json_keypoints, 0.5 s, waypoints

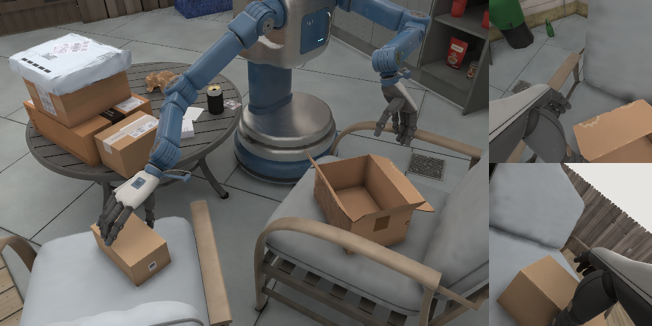R 442 -1156 542, 5 -39 -92, 25 -89 39, 136, tips 29 -8 178, 32 173 165, 6 154 177, -17 150 172, -41 151 144. L 786 -245 651, 15 -55 -82, -38 -80 46, 122, tips 21 5 176, 30 -138 178, 6 -138 178, -18 -139 173, -39 -138 151. Camera 1397 -1426 1538, -61 48 -63, 65 76 -4
{"right": {"points": [437.0, -1109.6, 652.8, 422.8, -1087.2, 512.1, 462.2, -1225.7, 572.8], "thumb": [29.3, -8.2, 177.7], "index": [32.3, 172.9, 165.1], "middle": [6.4, 154.0, 176.7], "ring": [-16.8, 149.7, 172.2], "little": [-41.0, 150.6, 143.7]}, "left": {"points": [767.9, -178.9, 749.2, 759.5, -301.6, 683.5, 813.4, -187.9, 617.8], "thumb": [21.2, 5.1, 176.4], "index": [30.1, -138.0, 177.6], "middle": [5.7, -138.2, 178.0], "ring": [-17.7, -138.8, 172.8], "little": [-39.2, -137.6, 150.8]}}

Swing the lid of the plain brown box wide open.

{"right": {"points": [438.1, -1102.8, 655.1, 424.3, -1089.3, 513.2, 463.4, -1223.8, 582.6], "thumb": [26.8, -17.9, 175.0], "index": [32.3, 172.6, 166.3], "middle": [6.5, 153.4, 176.4], "ring": [-16.7, 149.5, 172.2], "little": [-40.9, 150.7, 143.8]}, "left": {"points": [767.7, -179.3, 749.0, 759.4, -302.1, 683.3, 813.3, -188.1, 617.4], "thumb": [21.3, 5.2, 177.1], "index": [30.1, -138.2, 177.6], "middle": [5.7, -137.8, 177.9], "ring": [-17.6, -138.4, 172.7], "little": [-39.6, -139.7, 150.2]}}
